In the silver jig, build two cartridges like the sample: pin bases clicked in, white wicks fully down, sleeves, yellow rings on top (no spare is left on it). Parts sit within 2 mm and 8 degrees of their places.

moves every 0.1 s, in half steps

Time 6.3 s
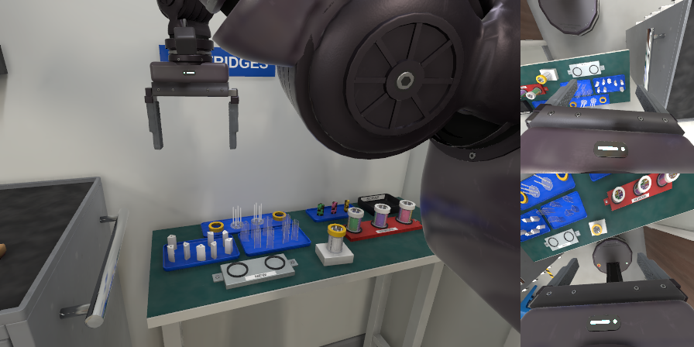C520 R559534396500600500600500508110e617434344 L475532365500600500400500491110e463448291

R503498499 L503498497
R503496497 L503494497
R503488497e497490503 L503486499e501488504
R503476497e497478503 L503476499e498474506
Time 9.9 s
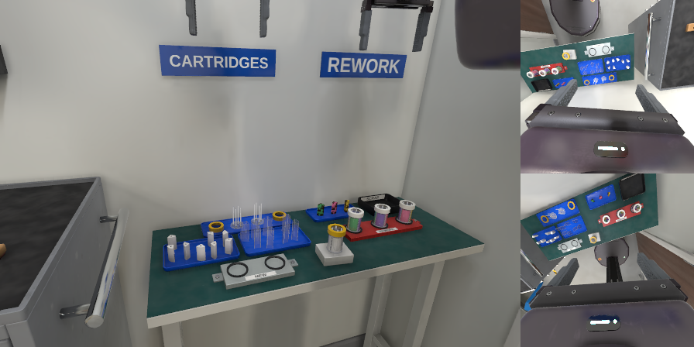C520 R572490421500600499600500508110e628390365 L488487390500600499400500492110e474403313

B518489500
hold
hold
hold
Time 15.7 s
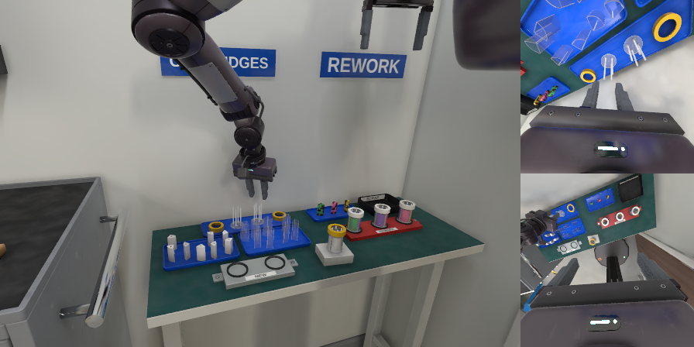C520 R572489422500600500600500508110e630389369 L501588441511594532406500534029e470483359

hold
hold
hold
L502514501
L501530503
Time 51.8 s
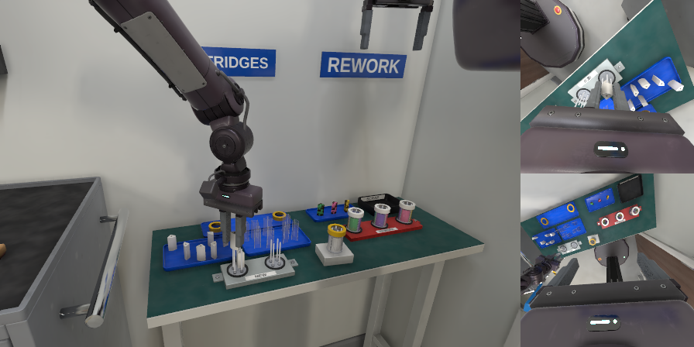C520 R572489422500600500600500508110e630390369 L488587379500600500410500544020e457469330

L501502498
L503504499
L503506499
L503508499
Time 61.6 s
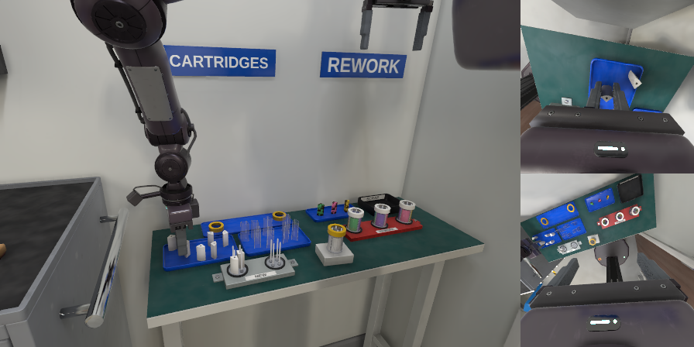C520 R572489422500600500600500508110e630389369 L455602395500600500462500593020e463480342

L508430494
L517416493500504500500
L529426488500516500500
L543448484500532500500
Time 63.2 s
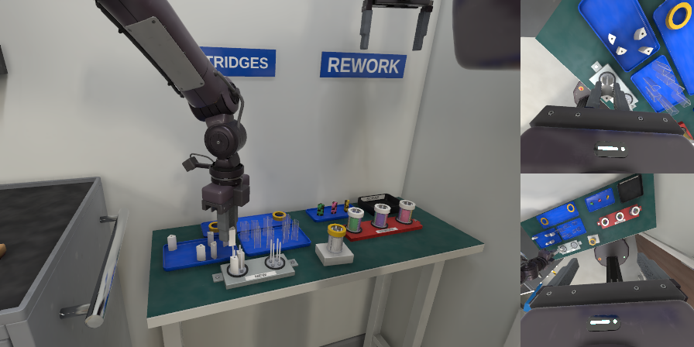C520 R572489421500600500600500508110e630389369 L485587385500600500545500589020e458469334

hold
hold
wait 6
L503500499
L504502499
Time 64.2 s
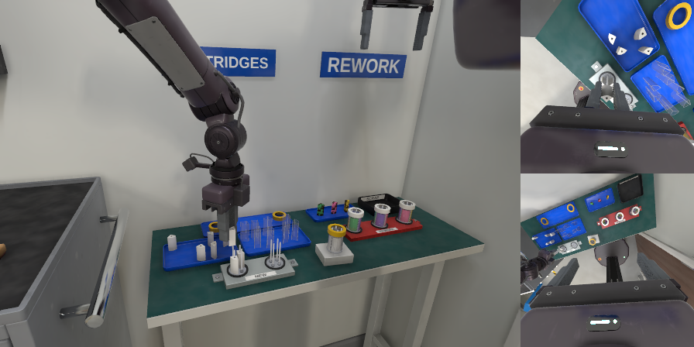C520 R572489421500600500600500508110e630389369 L485587385500600500545500589020e458469334

L503506499
L503508499
L503508499
L501508498
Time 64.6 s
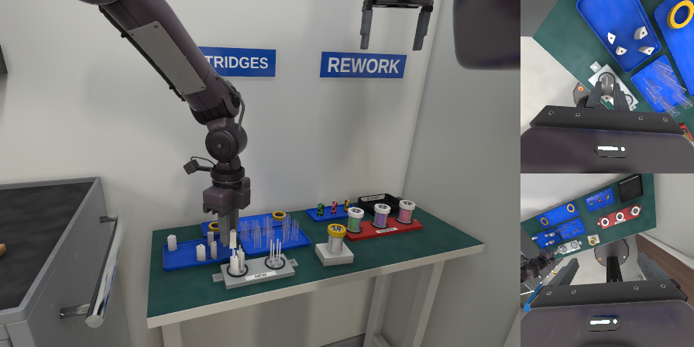C520 R572489422500600500600500508110e630389369 L485589385500600500545500589020e458470335

L501510498
L503510499
L503508499
L501508498
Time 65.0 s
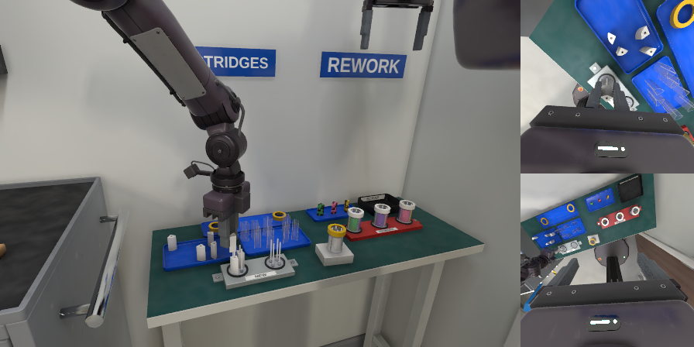C520 R572489421500600500600500508110e630389369 L485591385500600500545500589020e459472336

L501508496
L503508497
L503510499
L501510498
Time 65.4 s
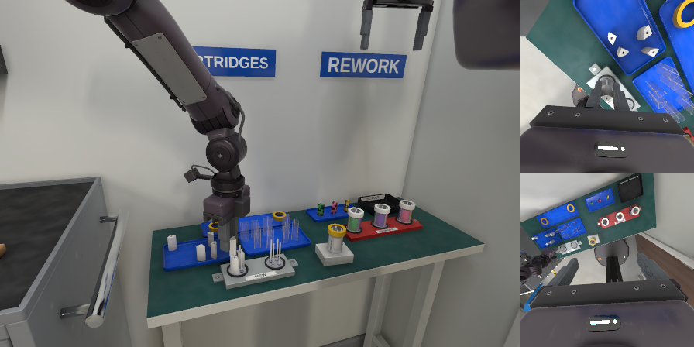C520 R572489422500600500600500508110e630389369 L485594385500600500545500589020e459473337

L501508498
L503508499
L503508499
L501508498
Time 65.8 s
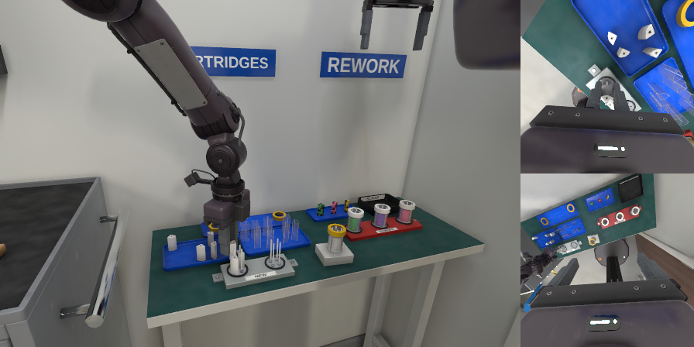C520 R572489421500600500600500508110e630389369 L485596385500600500545500589020e460474337

L501508498
L503510499
L503510499
L501508498
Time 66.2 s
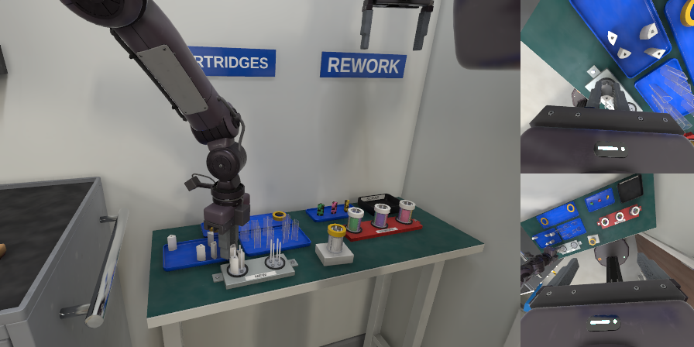C520 R572489421500600500600500508110e630389369 L485598385500600500545500589020e460476338

L501508498
L501508496
L501510496
L501510498
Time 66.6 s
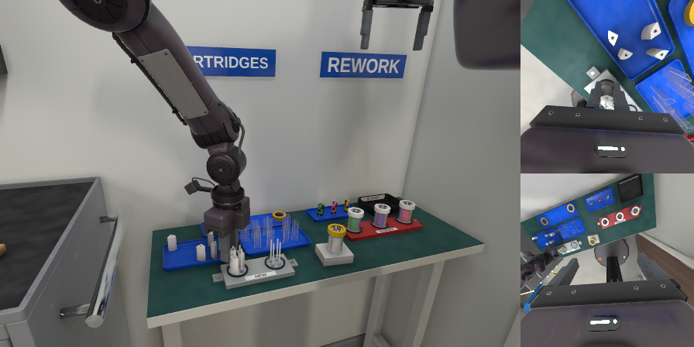C520 R572489422500600500600500508110e630389369 L485600385500600500545500589020e461477339

L503510499
L503508499
L501506498
hold
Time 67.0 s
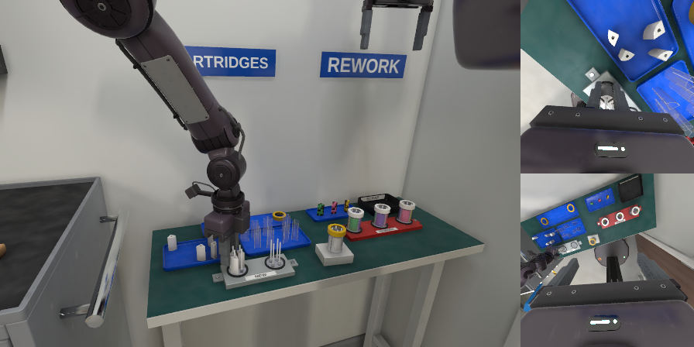C520 R572489421500600500600500508110e630389369 L485602385500600500545500589020e461478339

hold
L503498499
hold
hold
hold
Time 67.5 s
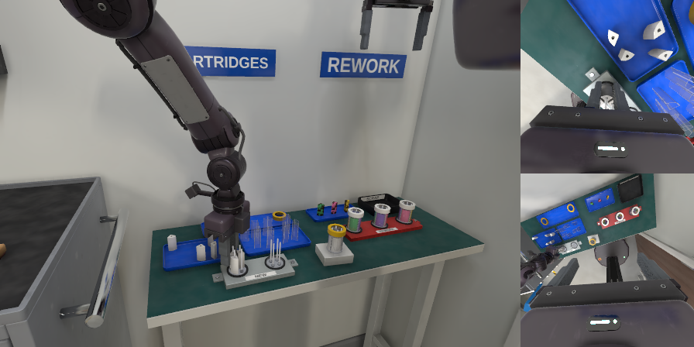C520 R572489421500600500600500508110e630389369 L485602385500600500545500589020e461478339

L503498499500500500505
L501500498
hold
hold
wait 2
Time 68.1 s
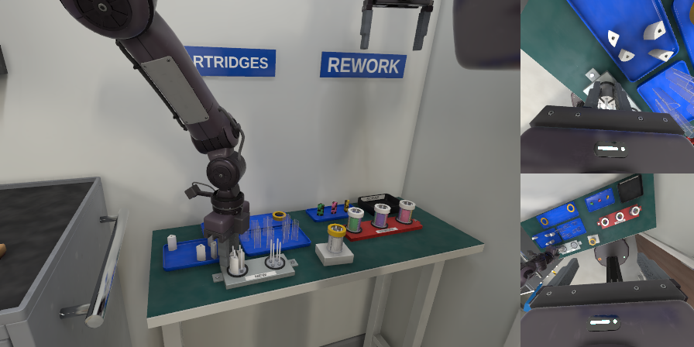C520 R572489422500600500600500508110e630389369 L485603385500600499545500589025e461478339

hold
hold
L500476500
L496452501500502500503
L486428506500504500500
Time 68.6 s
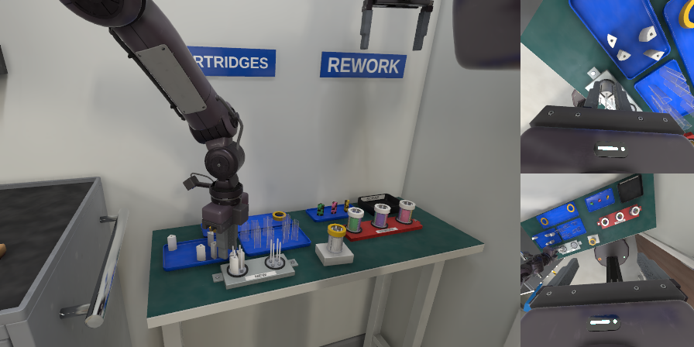C520 R572489422500600500600500508110e630389369 L484596386500600499546500589025e460475338

L474420511500510500500
L444446524500526500500
L419480538500540500500
L407496542500546500500
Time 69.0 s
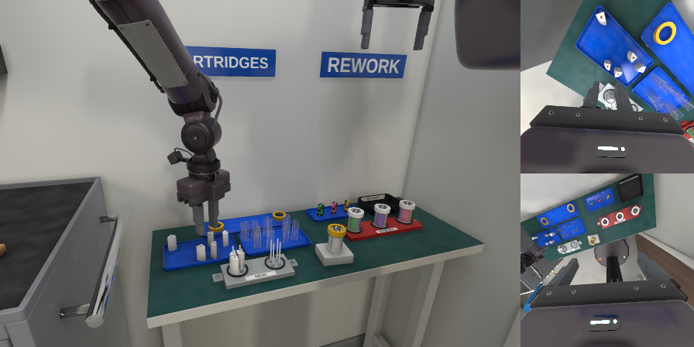C520 R572489421500600500600500508110e630389369 L469586392500600500565500576028e458469335

L407502544500548500500
L412510541500550500500
L424520535502548501500
L449534522502530501500
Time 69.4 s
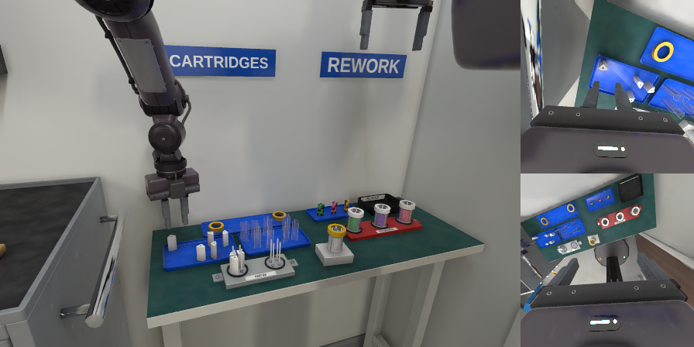C520 R572489422500600500600500508110e630389369 L451590401501600500587499549028e460473342

L474544509
L491536501
L498522499
L503510499
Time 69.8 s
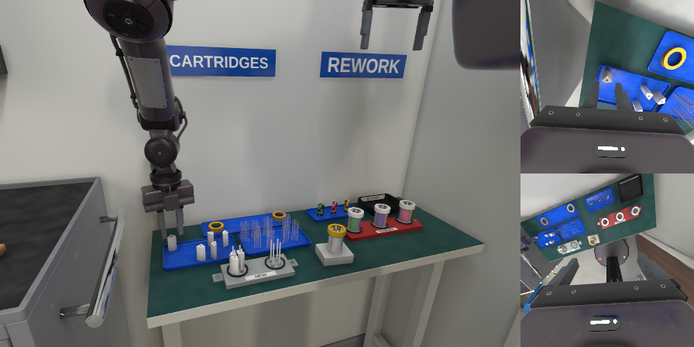C520 R572489422500600500600500508110e630389369 L448598402501600500588500548028e464478347

hold
hold
hold
hold
L501516496500502500500
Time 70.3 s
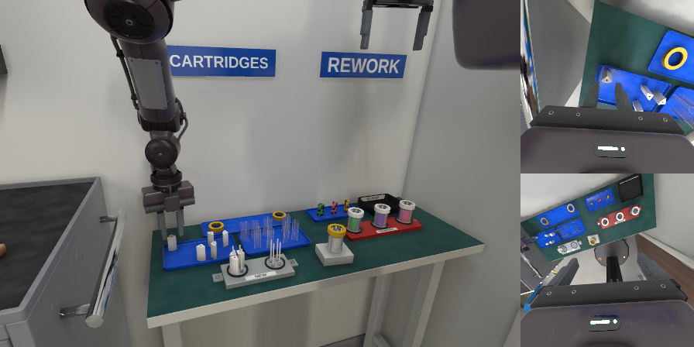C520 R572489421500600500600500508110e630389369 L448598402500600500588500548028e464479347

L499532496500504500500
L501532496
L501522498
L503510499
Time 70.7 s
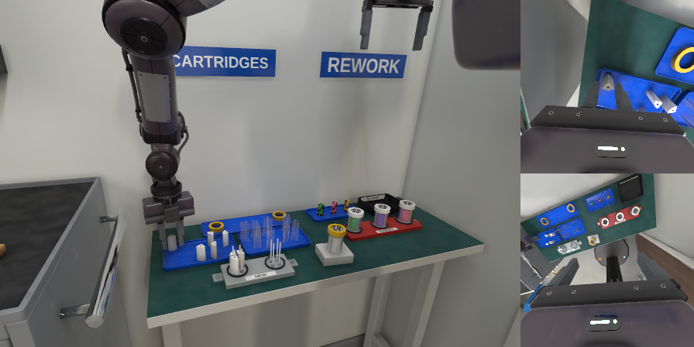C520 R572489422500600500600500508110e630389369 L448605402501600500589500546028e467483350

hold
hold
hold
hold
hold
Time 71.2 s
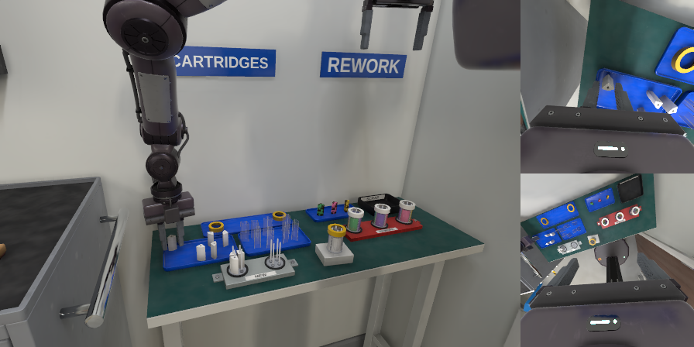C520 R572489421500600500600500508110e630389369 L448605402500600500589500546028e467483350

L503498499499500502497
L503498499499500502496
hold
hold
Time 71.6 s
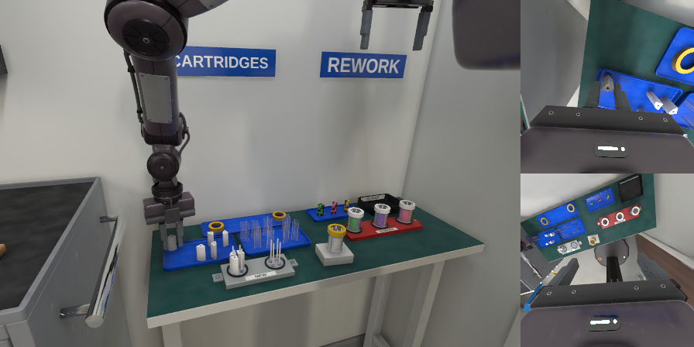C520 R572489422500600500600500508110e630389369 L448605402500600500589500546024e467483351

L503496497500500500497
hold
L503498499502500501497
L503498499
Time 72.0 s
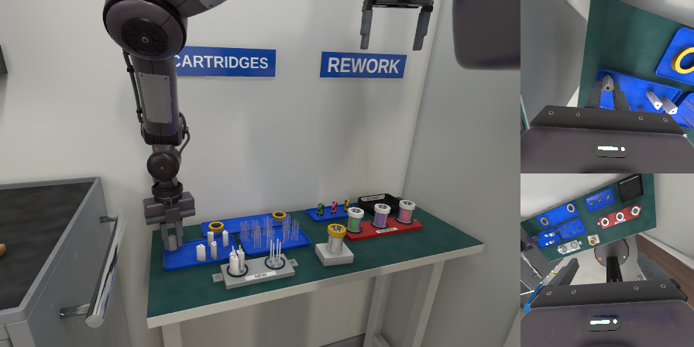C520 R572489422500600500600500508110e630389369 L448605402500600500589500546020e467483350

hold
hold
L501478496
L503454497
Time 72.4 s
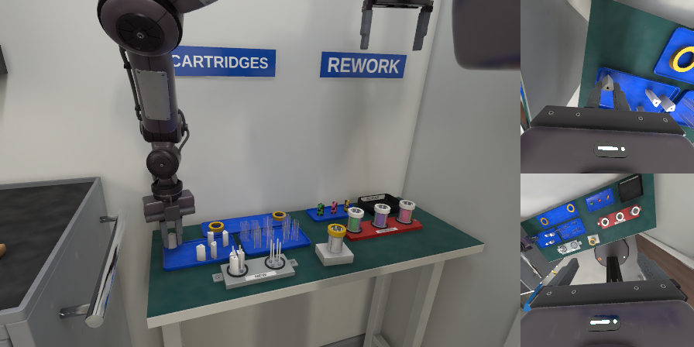C520 R572489422500600500600500508110e630389369 L448602402500600500589500546020e466482349

L510428495
L521414488500498500500
L543420478500486500500
L567438467498472499500
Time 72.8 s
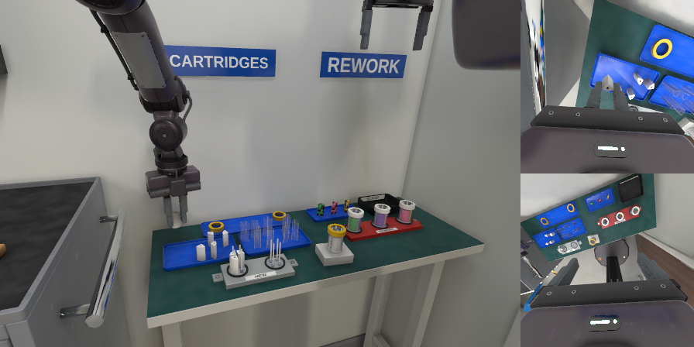C520 R572489421500600500600500508110e630389369 L455586398499600500585500553020e459471340

L583464461498466499500
L593486458500464500500
L595496457501464498500
L593500456501464498500
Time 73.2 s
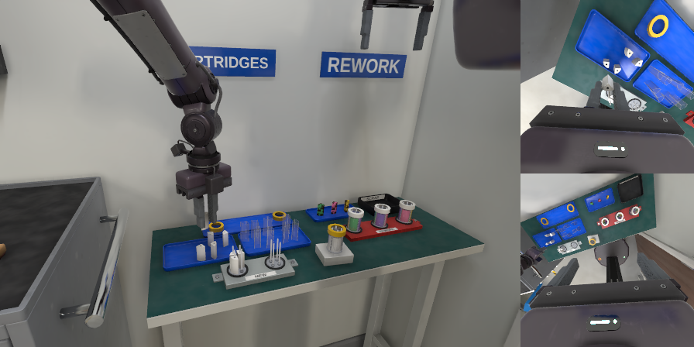C520 R572489422500600500600500508110e630389369 L475582389500600500567500574020e457467333

L592500455500466500500e500498500
L587500458500468500500
L573504466500472500500
L557514472498478499500
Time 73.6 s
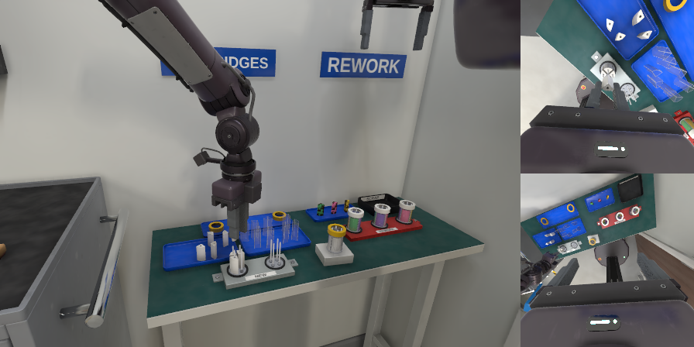C520 R572489421500600500600500508110e630389370 L492584381500600500549500587020e458468333

L532518485
L511518493
L503510497
hold
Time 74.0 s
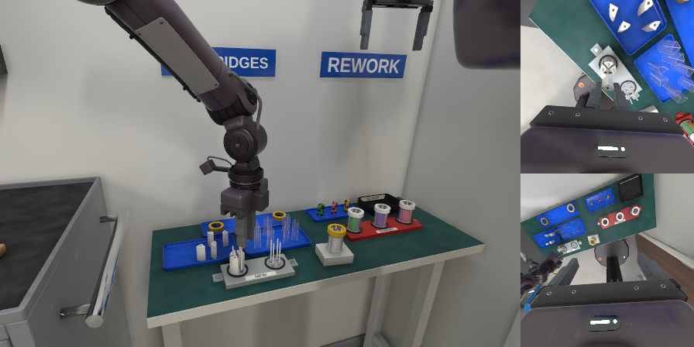C520 R572489422500600500600500508110e630389370 L494587380500600500546500589020e458470334

hold
hold
hold
hold
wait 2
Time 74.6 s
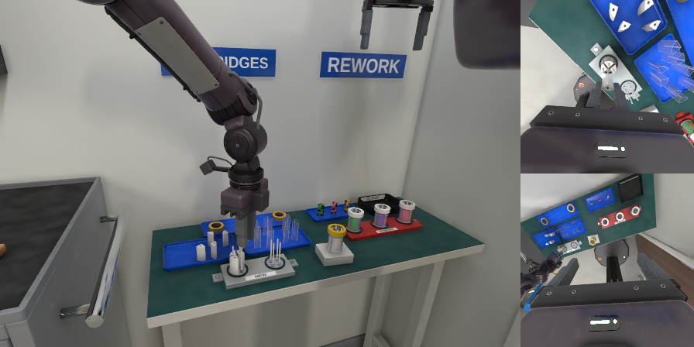C520 R572489422500600500600500508110e630389369 L494587380500600500546500589020e458470334

hold
L501500498
L502502501
L502506501
L503508499
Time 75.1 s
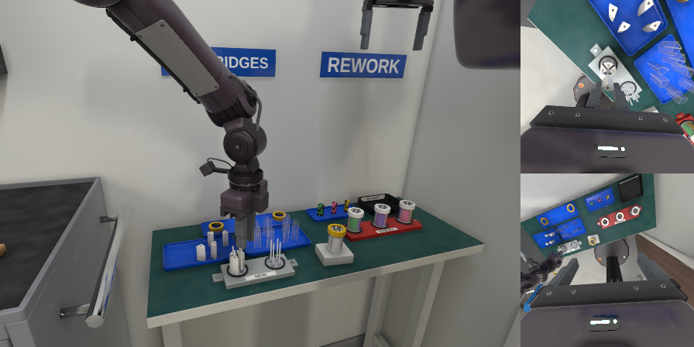C520 R572489421500600500600500508110e630389369 L494588380500600500546501589020e458471335

L503508497
L503508499
L501510498
L501510498
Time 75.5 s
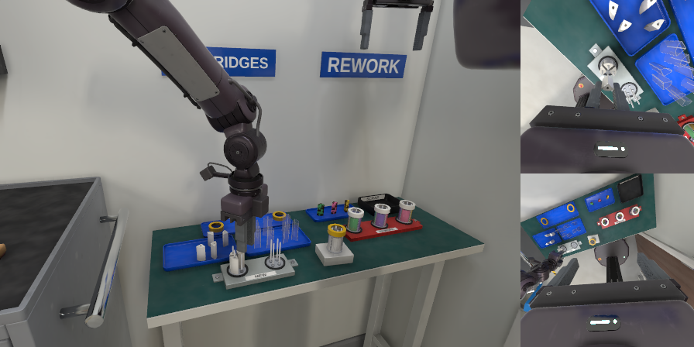C520 R572489421500600500600500508110e630389369 L494590380500600500546500589020e459472335

L501508498
L501508498
L501510498
L501510498
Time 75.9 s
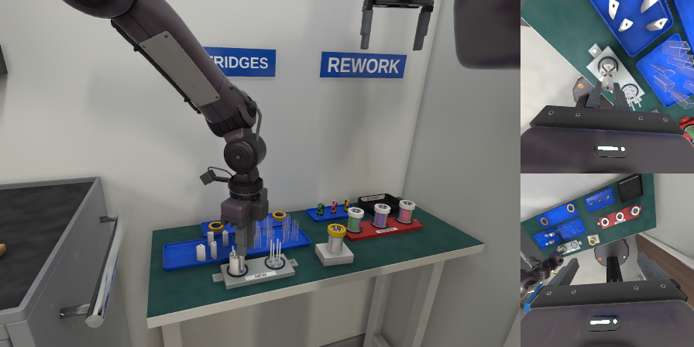C520 R572489421500600500600500508110e630389369 L494593380500600500546500589020e459473336

L501508498
L501508498
L501510498
L501510498
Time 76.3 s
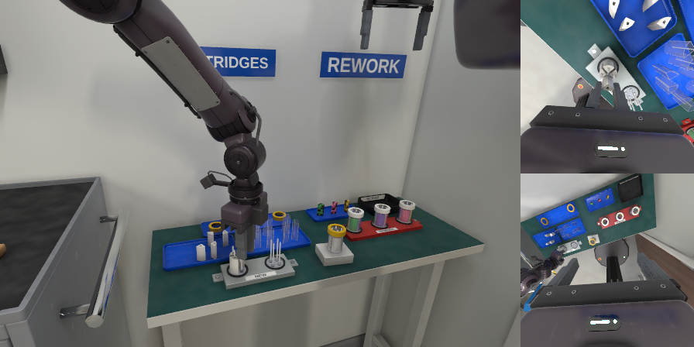C520 R572489422500600500600500508110e630389370 L494595380500600500546500589020e460474337

L501510498
L501510498
L501510498
L501510498
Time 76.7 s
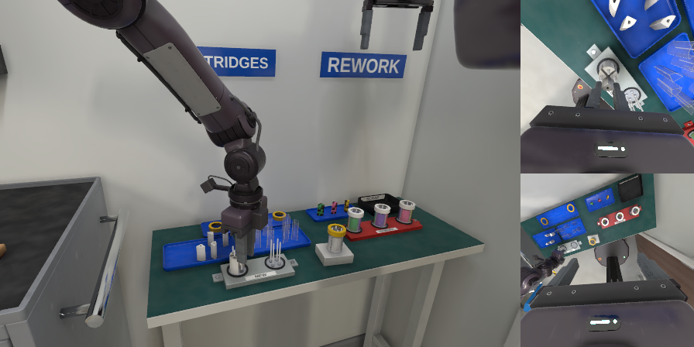C520 R572489421500600500600500508110e630389370 L494597380500600500546500589020e460476337

L501508498
L501508498
L501510498
L501510498
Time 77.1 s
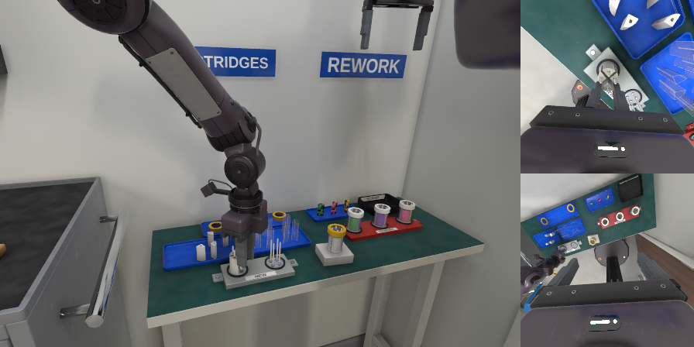C520 R572489421500600500600500508110e630389369 L494600380500600500546500589020e461477338

L501510498
L501510498
L501510498
L501510498
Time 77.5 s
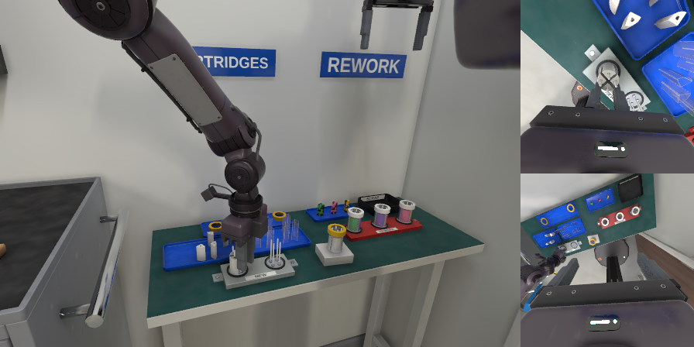C520 R572489422500600500600500508110e630389370 L494602380500600500546500589020e461479339

L501506498
L501502498
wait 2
L501500498500498500505
L503500499
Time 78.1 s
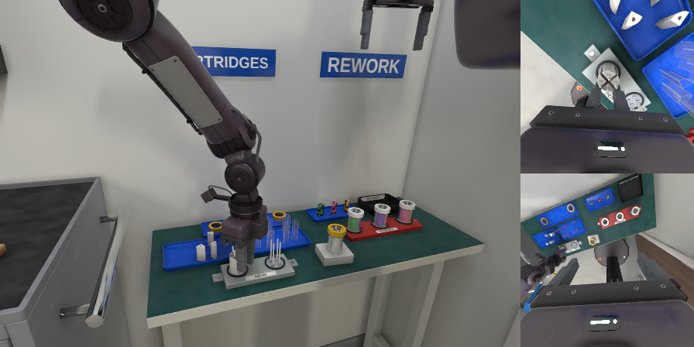C520 R572489421500600500600500508110e630389370 L494603380500600500546500589020e462479339

hold
hold
hold
hold
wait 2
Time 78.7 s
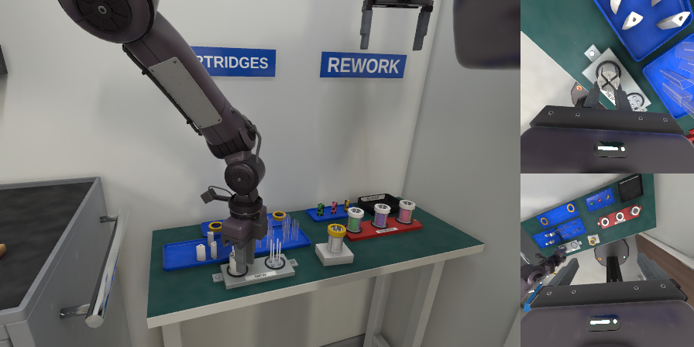C520 R572489421500600500600500508110e630389369 L494603380500600500546500589025e462479339

hold
hold
L503480497
L506460495
L508440496
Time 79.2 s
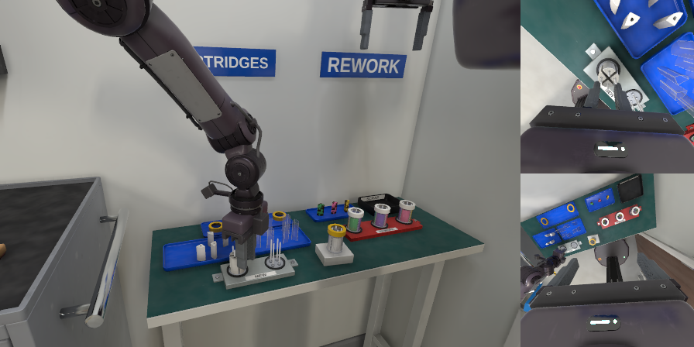C520 R572489422500600500600500508110e630389369 L495599380500600500546500589025e461477338

L505428497500498500503
L483442515500484500500
L457468537500466500500
L440488552500454500500
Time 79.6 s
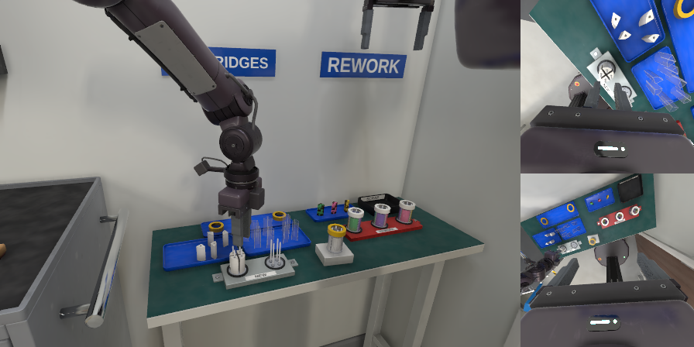C520 R572489421500600500600500508110e630389369 L491587384500600500534500594026e458471335

L435498559500452500500
L443516549500456500500
L455530538500462500500
L472538523502478501500e513524531
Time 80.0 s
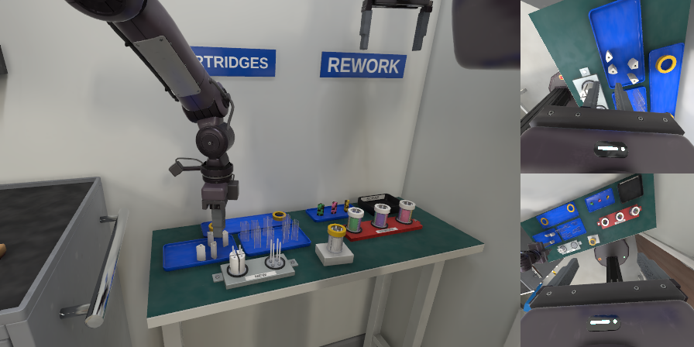C520 R572489422500600500600500508110e630389370 L477591395501600500500500600028e460474339

L488538511501492503500
L497528503
L501518496
hold
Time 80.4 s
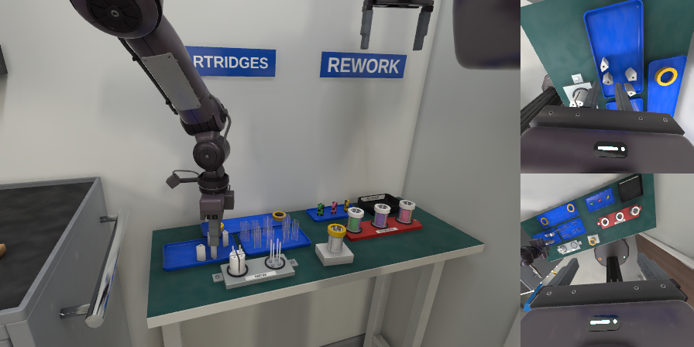C520 R572489422500600500600500508110e630389369 L476597397500600500497500600028e462478343

L501500498
hold
L503498499
hold
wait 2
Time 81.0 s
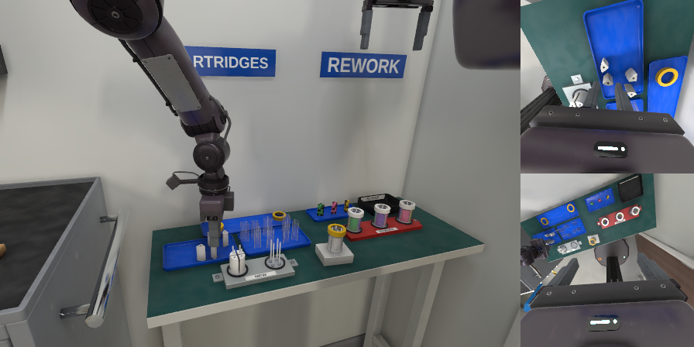C520 R572489422500600500600500508110e630389369 L476598397500600500497500600028e462478343

L503516499
L502534501
L503534499
L503524499
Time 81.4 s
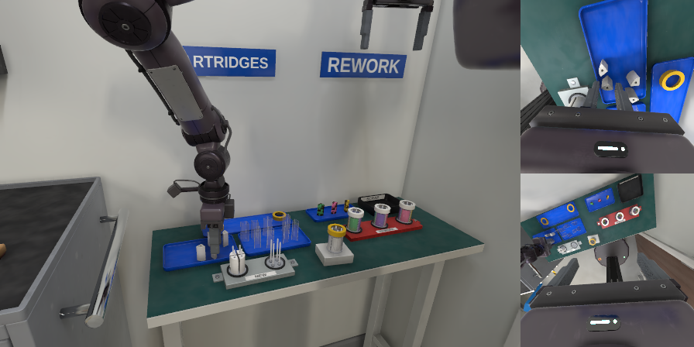C520 R572489422500600500600500508110e630389369 L476604397500600500497500600028e464481345

L503510499
hold
hold
L501498498500500500497
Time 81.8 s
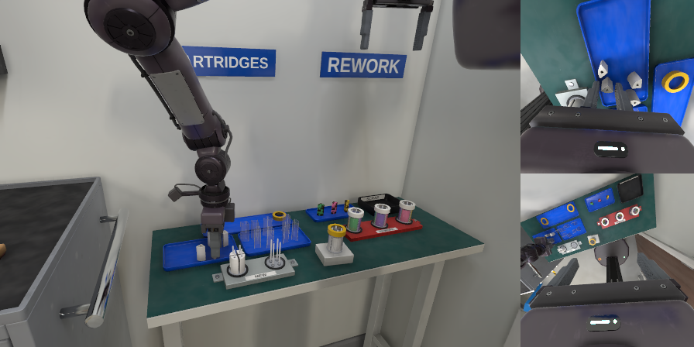C520 R572489421500600500600500508110e630389369 L476605397500600500497500600028e464482345

L501498498500500500496
hold
L503498499500500500497
hold
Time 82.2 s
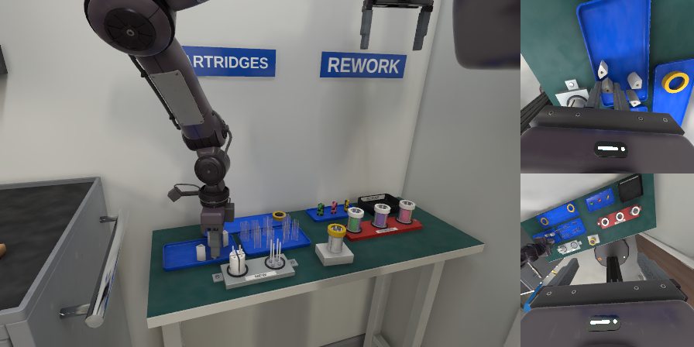C520 R572489422500600500600500508110e630389369 L476605397500600500497500600021e464482345

L503498499500500500497
hold
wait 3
L503476499
L503452499
